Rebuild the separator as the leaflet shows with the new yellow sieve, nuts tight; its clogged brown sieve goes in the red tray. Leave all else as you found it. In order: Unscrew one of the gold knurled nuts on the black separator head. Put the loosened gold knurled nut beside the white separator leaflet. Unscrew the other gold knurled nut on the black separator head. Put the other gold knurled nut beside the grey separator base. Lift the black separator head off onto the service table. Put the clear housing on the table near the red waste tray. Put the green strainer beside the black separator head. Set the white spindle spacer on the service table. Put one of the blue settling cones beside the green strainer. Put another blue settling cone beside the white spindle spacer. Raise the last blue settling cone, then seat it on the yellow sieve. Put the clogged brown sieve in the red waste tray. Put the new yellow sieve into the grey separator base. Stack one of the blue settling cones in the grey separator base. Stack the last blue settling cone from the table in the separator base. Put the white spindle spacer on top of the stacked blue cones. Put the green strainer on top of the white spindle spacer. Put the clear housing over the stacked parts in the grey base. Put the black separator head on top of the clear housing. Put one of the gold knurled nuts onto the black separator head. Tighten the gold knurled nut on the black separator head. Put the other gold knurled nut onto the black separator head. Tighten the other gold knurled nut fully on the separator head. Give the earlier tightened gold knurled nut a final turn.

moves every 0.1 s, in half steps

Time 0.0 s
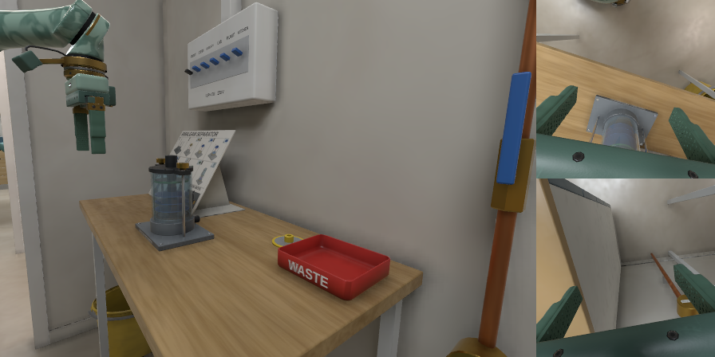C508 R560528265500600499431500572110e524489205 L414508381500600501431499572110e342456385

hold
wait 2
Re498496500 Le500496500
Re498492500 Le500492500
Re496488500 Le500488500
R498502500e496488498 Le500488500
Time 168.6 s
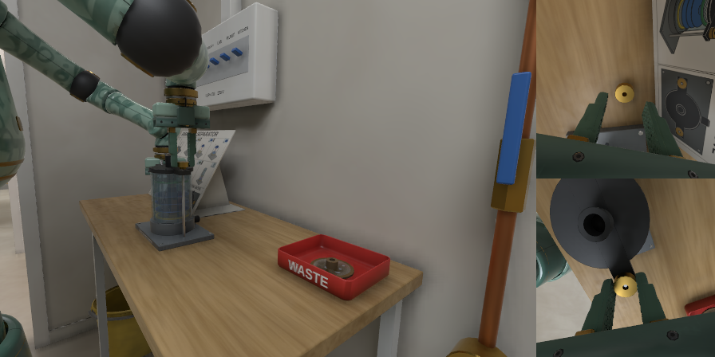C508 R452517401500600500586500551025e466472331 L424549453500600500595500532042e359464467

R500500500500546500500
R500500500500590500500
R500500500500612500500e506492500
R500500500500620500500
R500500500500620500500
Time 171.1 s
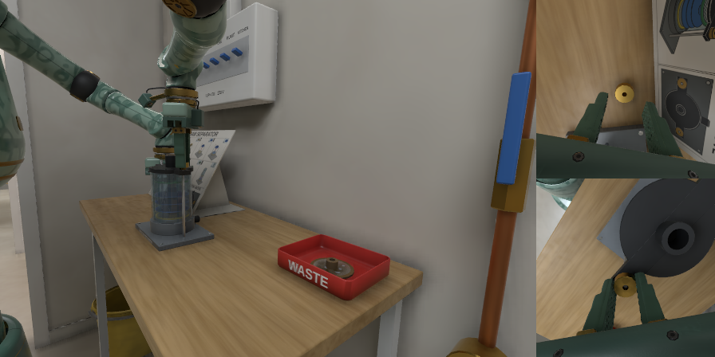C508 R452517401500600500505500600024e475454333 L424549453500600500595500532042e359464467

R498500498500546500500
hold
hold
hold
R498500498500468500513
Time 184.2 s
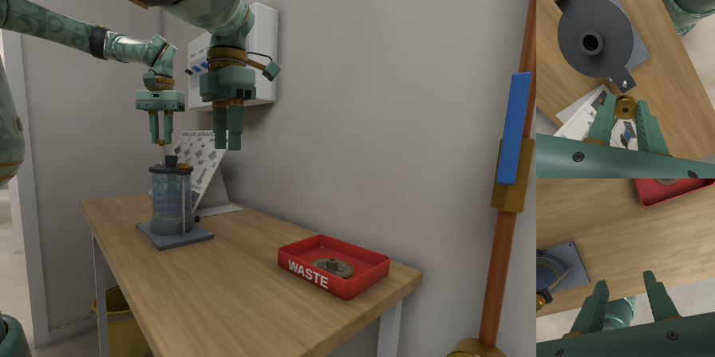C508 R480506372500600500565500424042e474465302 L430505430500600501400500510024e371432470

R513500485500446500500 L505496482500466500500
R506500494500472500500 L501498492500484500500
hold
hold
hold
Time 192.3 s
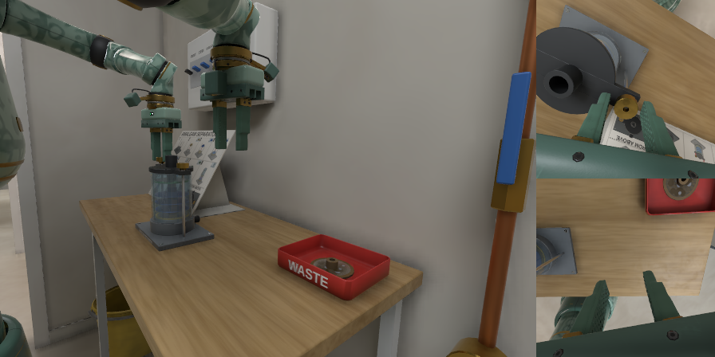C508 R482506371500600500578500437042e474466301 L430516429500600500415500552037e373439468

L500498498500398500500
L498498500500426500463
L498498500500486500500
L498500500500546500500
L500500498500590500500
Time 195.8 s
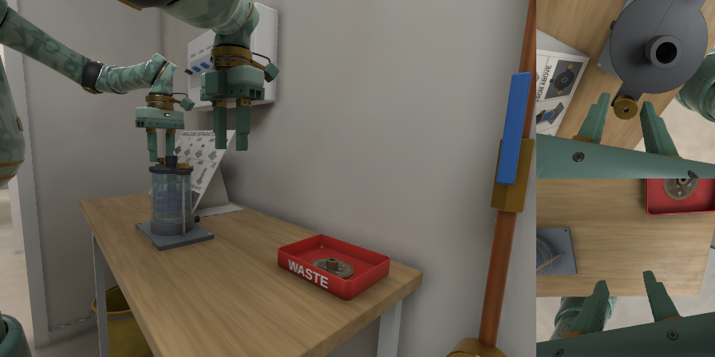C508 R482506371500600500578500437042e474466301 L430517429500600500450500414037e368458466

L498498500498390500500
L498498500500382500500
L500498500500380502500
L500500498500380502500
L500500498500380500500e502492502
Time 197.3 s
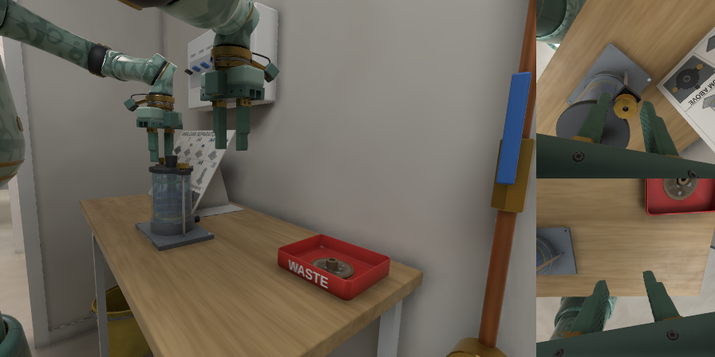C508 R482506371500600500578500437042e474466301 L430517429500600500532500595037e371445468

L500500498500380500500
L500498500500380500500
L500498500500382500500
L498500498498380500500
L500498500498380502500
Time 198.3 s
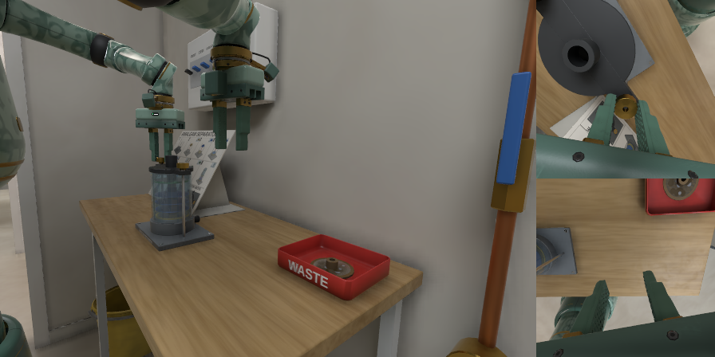C508 R482506371500600500578500437042e474466301 L430517429500600500402500522024e373438468

L500500498500590500500
L500500498500612498500
L500500498500620498500
L500500498500620498500
L500500498498620498500
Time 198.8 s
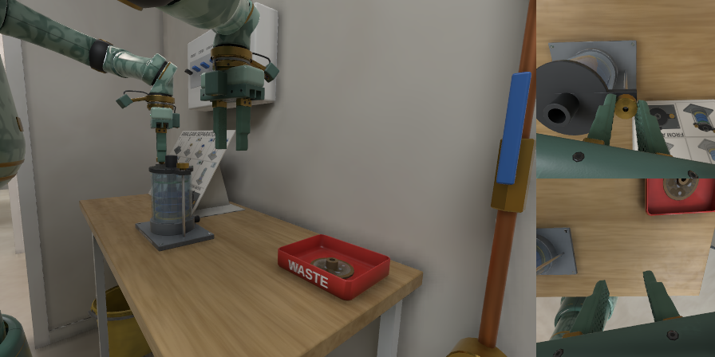C508 R482506371500600500578500437042e474466301 L430517429499600500470499595024e372442468

L500500498498620498500
L500500498498620498500
L500500498498620498500
L500500498498620498500
L500500498498620498500
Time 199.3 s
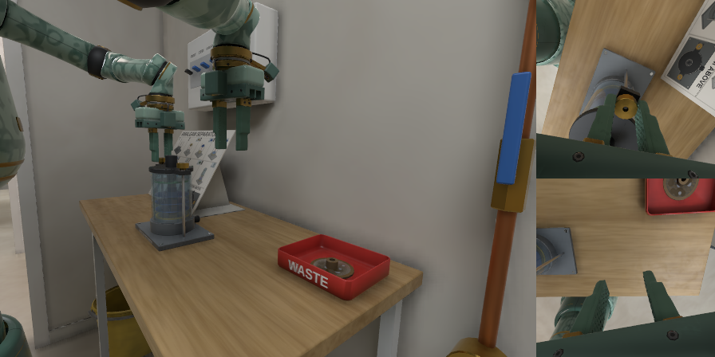C508 R482506371500600500578500437042e474466301 L430517429499600501565500576024e371447468

L500500498498620498500
L500500498498620498500
L500500498498620498500
L500500498500620498500
L500500498500620498500
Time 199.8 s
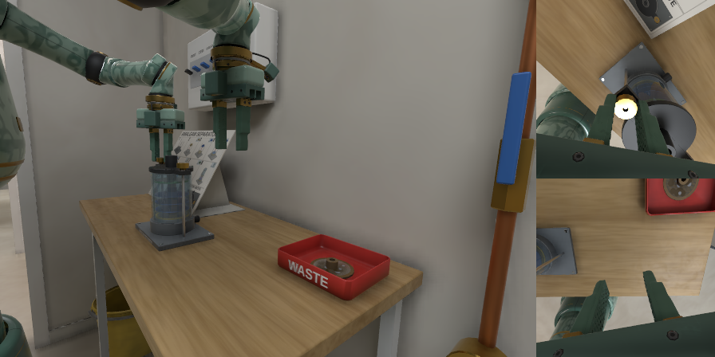C508 R482506371500600500578500437042e474466301 L430517429499600500593501464024e370451467

L500500498500620498500
L500500498498620498500
L500500498498620498500
L500500498498620498500
L500500498498620496500
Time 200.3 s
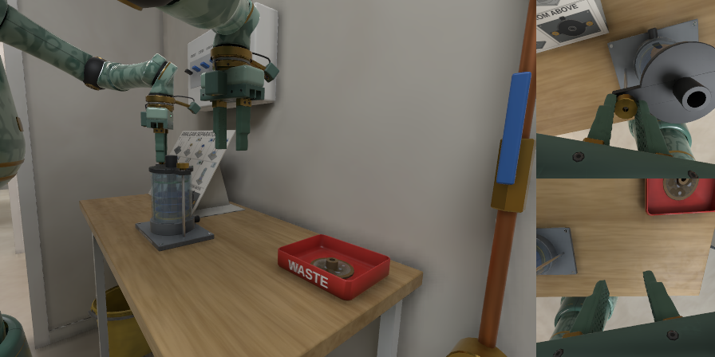C508 R482506371500600500578500437042e474466301 L430517429499600501508501400024e369455466

L500500498498620496500
L500500498498616498500
L500500498498602500500
L500500498498580500500
L500500498498546500500
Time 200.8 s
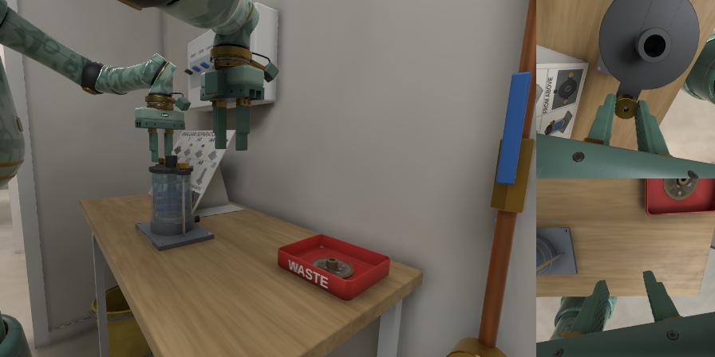C508 R482506371500600500578500437042e474466301 L430517429500600501427500432024e368458466

hold
hold
hold
L500500498498468500513
L500500500498434500500
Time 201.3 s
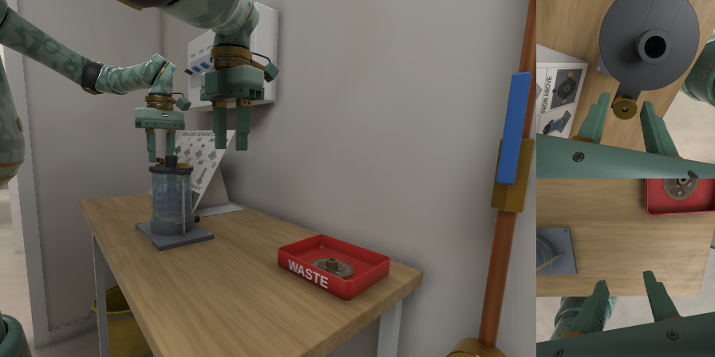C508 R482506371500600500578500437042e474466301 L430517429500600500436500423037e368458466

L500498500500406500500e500496502
L498498500500390500500
L498500500500382500500
L500500500500380502500
L500498500498380502500
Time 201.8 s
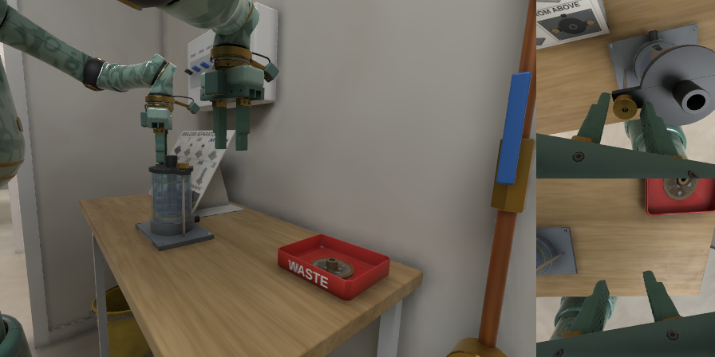C508 R482506371500600500578500437042e474466301 L430517429500600500534500406037e368456466

L498498500500380502500
L498498500500380500500
L500500498500380500500
L500500500500380502500
L500500500500380502500
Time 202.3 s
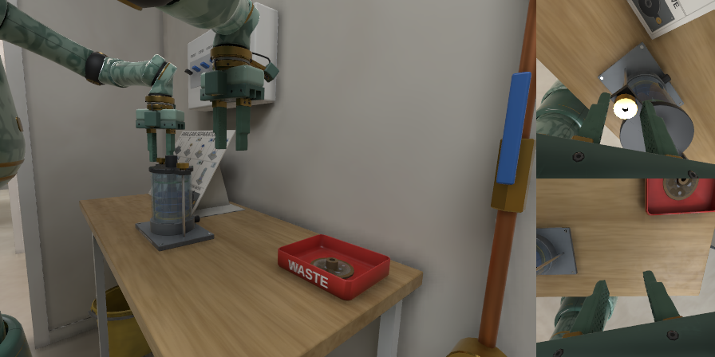C508 R482506371500600500578500437042e474466301 L430517429500600500600500490037e369451468

L500498500500380502500
L498498498500380502500
L498498500500380500500
L498500500500380500500
L500498500500380502500
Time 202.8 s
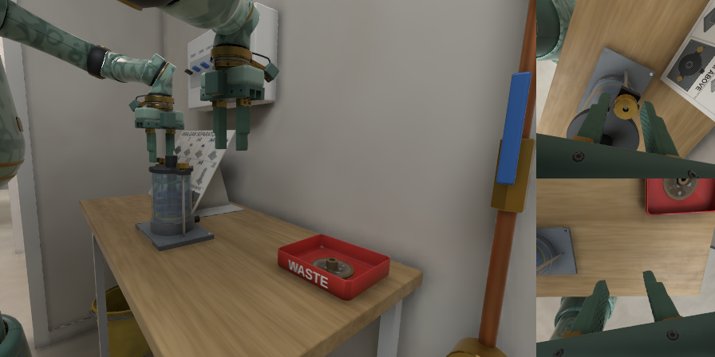C508 R482506371500600500578500437042e474466301 L430517429500600500552500585037e370446468

L500500498498380502500
L500500498500380502500
L500498500500380502500e504490500
L500498500500380500500
L498500500500380500500
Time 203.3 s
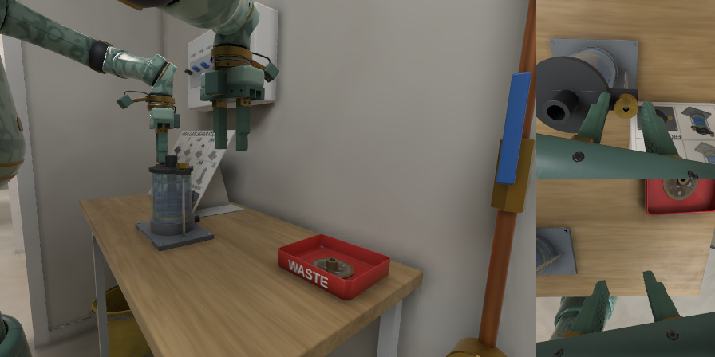C508 R482506371500600500578500437042e474466301 L430517429500600500455500589037e372442468

L498498498500382500500
L500498498500384500500
L500500500500398502500
L500498500498426500463
L498498500500486500500
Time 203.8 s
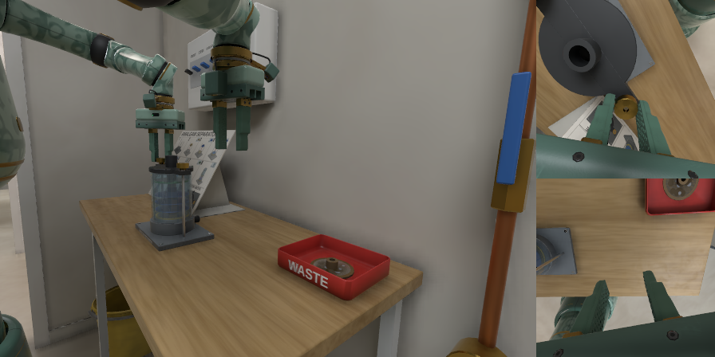C508 R482506371500600500578500437042e474466301 L430517429500600500401500514024e374438468

L498498500500546500500
L500498500500590500500
L500498500500612498500
L500498500500618498500
L500500500500620498500
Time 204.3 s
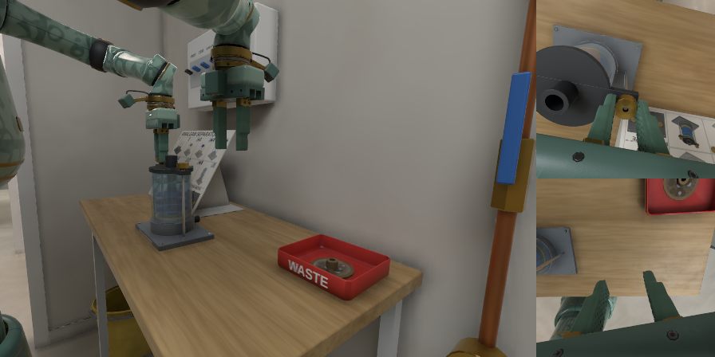C508 R482506371500600500578500437042e474466301 L430517429500600500440500580024e372441468

L500500500500620498500
L500500498500620498500
L500500498498620498500
L500500498498620498500
L500500498498620498500
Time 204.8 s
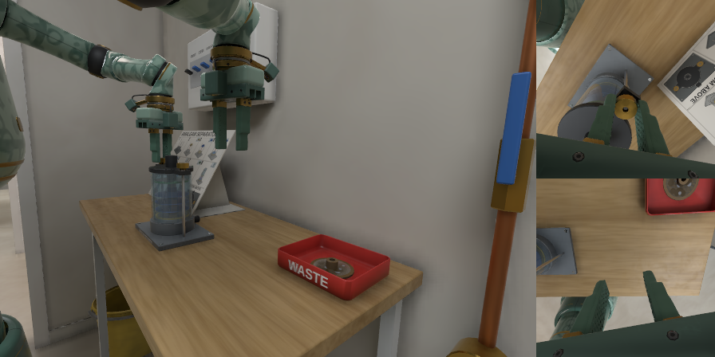C508 R482506371500600500578500437042e474466301 L430517429499600501556500583024e371446468

L500500498498620498500
L500500498498620498500
L500500498498620498500
L500500498498620498500
L500500498498620498500
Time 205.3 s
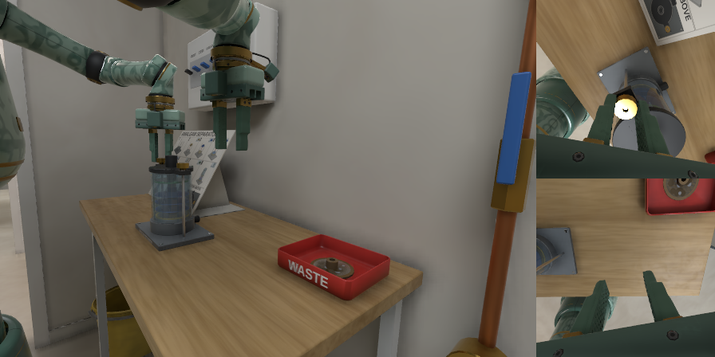C508 R482506371500600500578500437042e474466301 L430517429499600500599501486024e370450467

L500500498498620498500
L500500498498620498500
L500500498498620498500
L500500498498620498500
L500500498498620496500
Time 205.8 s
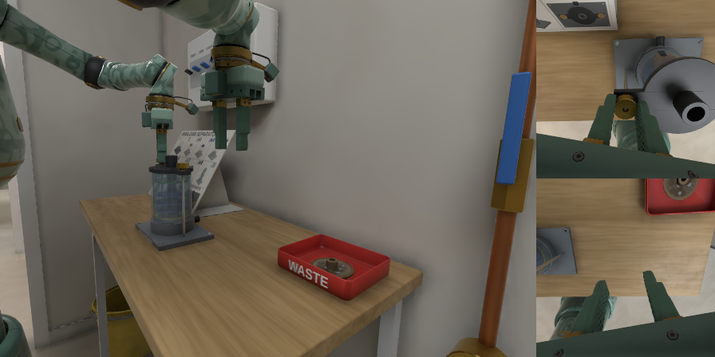C508 R482506371500600500578500437042e474466301 L430517429499600501530501405024e369454467

L500500498498620496500
L500500498498620498500
L500500498498618498500
L500500498498602498500
L500500500498578498500
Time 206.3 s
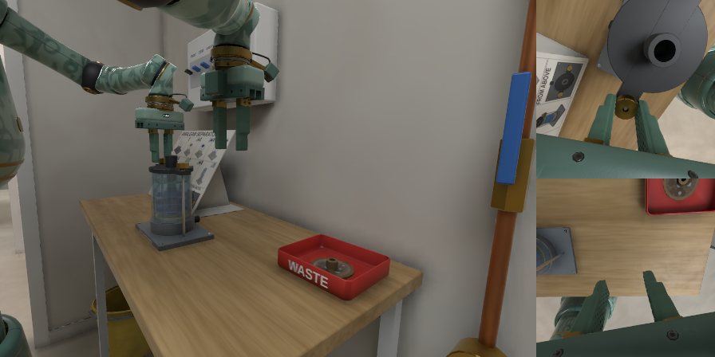C508 R482506371500600500578500437042e474466301 L430517429500600500434500425024e368458466

L500500500498544500500
L500500500500516500500
hold
hold
L500500500500468500513
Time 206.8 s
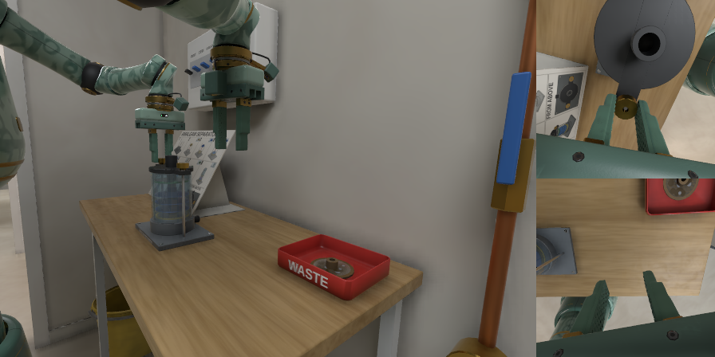C508 R482506371500600500578500437042e474466301 L430517429500600500427500432024e367459465

L500500500500434500500
L500498500500408500500e500496502
L498498498500390500500
L498500498500382502500
L498500500500380502500
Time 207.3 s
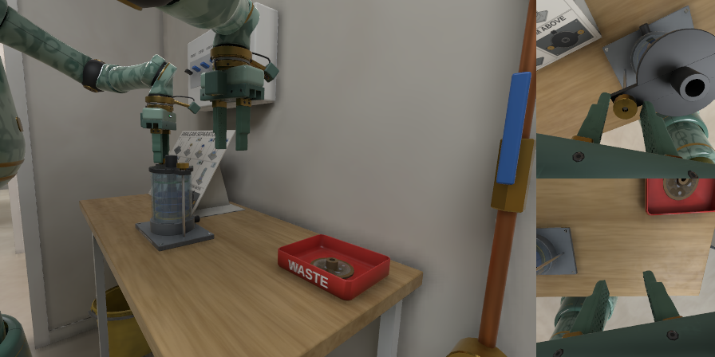C508 R482506371500600500578500437042e474466301 L430517429500600500512500401037e368457466

L500498500500380500500
L500498500500380500500
L500498500500380500500
L498500498498380502500
L498500500500380502500
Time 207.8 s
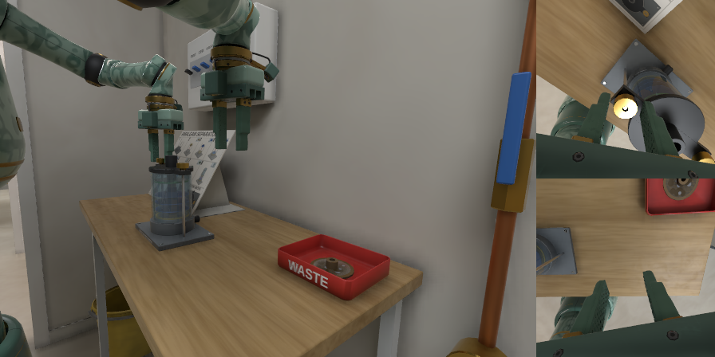C508 R482506371500600500578500437042e474466301 L430517429500600500595500468037e369452467

L500500500500380502500
L500498500500380500500
L498498498500380500500
L498498500500380502500
L500500500500380502500
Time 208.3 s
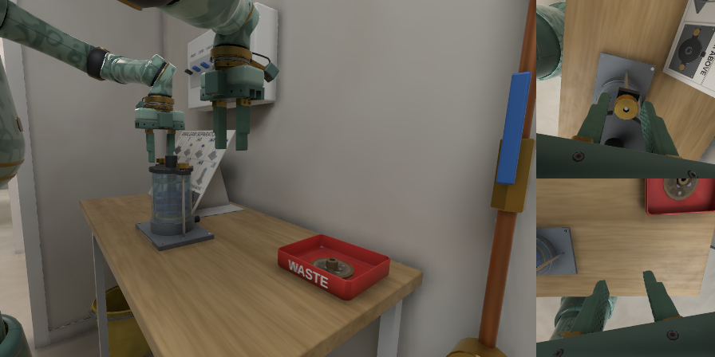C508 R482506371500600500578500437042e474466301 L430517429500600500577500563037e370447468

L500498500500380502500
L500498498498380502500
L500500498500380500500
L498500500500380500500e504490500
L498498500500380502500
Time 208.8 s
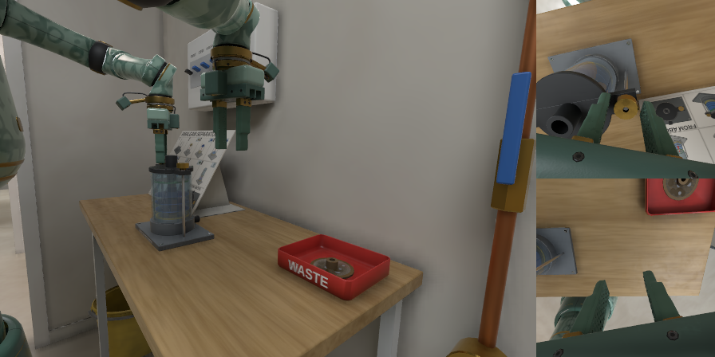C508 R482506371500600500578500437042e474466301 L430517429500600500476500597037e372443468

L500498500498380502500
L500500498500380500500
L500498498500384500500
L498498500500400500500
L498498500500426500463
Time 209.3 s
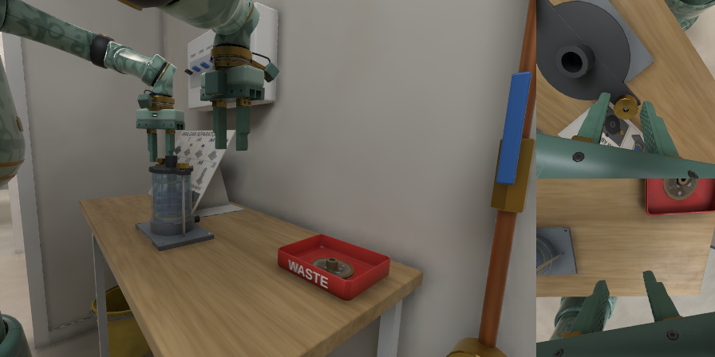C508 R482506371500600500578500437042e474466301 L430517429500600500402500520037e373438468

L500500500500486500500
L500500500500546500500
L500500500500590500500
L500500500500612500500
L500500500500620498500
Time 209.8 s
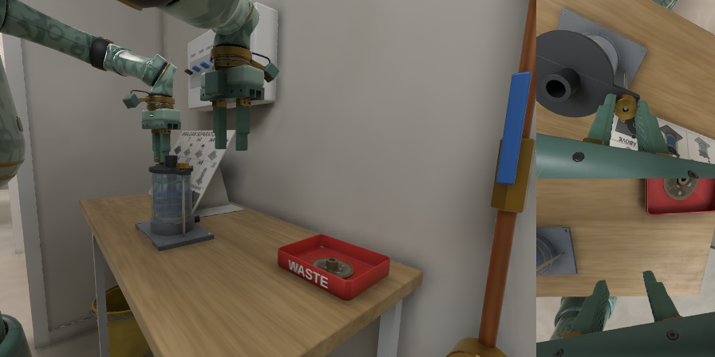C508 R482506371500600500578500437042e474466301 L430517429500600500432500573024e373440468

L500500500500620498500
L500500500500620498500
L500500498500620498500
L500500498498620498500
L500500498498620498500
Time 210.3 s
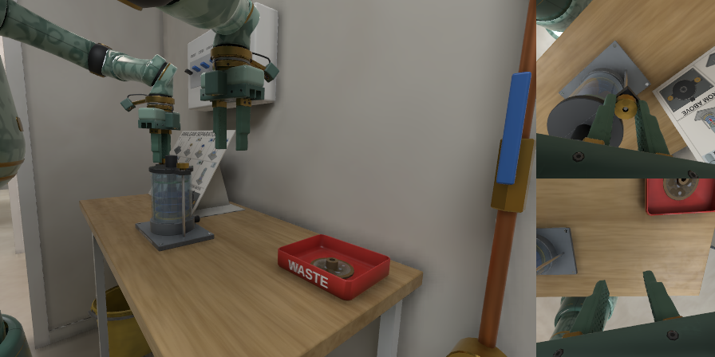C508 R482506371500600500578500437042e474466301 L430517429500600500525500597024e371445468

L500500498498620498500
L500500498500620498500
L500500498500620498500
L500500498498620498500
L500500498498620498500
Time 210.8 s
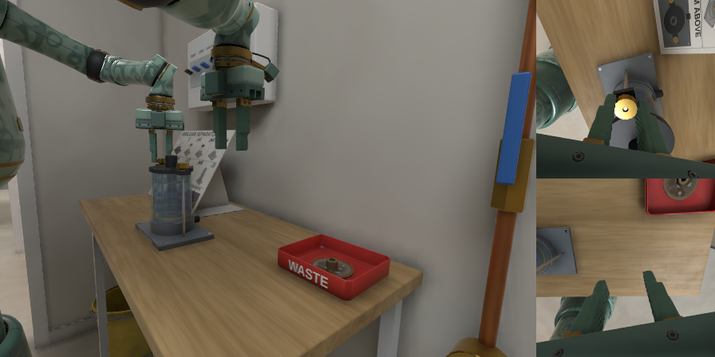C508 R482506371500600500578500437042e474466301 L430517429499600500598501519024e370449468

L500500498500620498500
L500500498500620498500
L500500498498620498500
L500500498498622498500
L500500498498616496500
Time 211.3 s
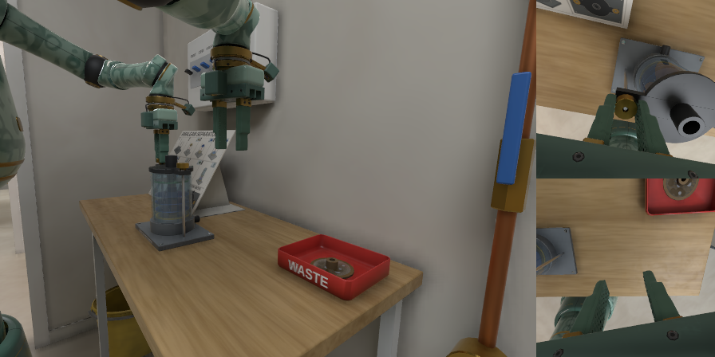C508 R482506371500600500578500437042e474466301 L430517429499600500561501421024e369453467

L500500498498590498500
L500500500500474502500
hold
hold
hold
hold
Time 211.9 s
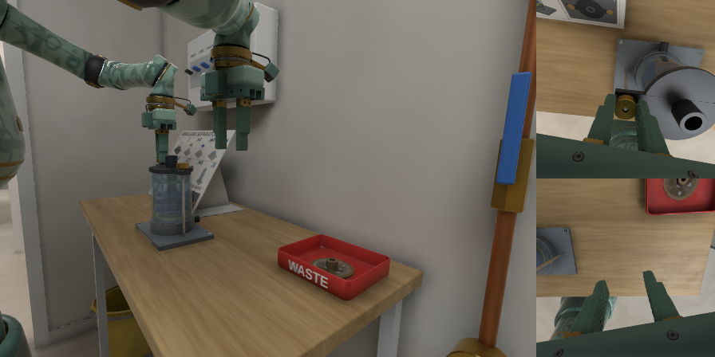C508 R482506371500600500578500437042e474466300 L430517429499600500554501416024e369453467

L498498498500514498500
L498498498500526498500
L500498500500534500500
L500498500500536500500
L500498500500524500500
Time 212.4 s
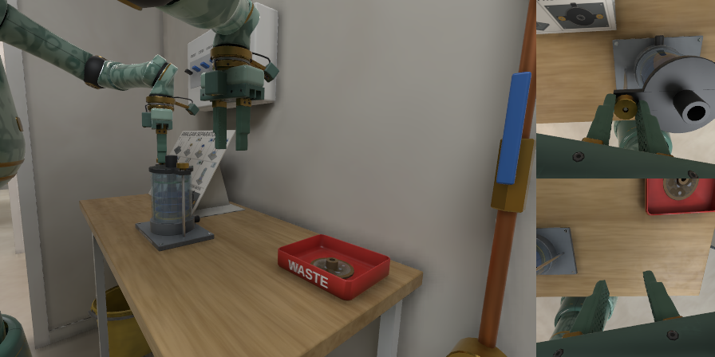C508 R482506371500600500578500437042e474466301 L430517429499600500539501408025e369454467

L498498500500510500513
hold
hold
L500500498
R498500502 L500498498
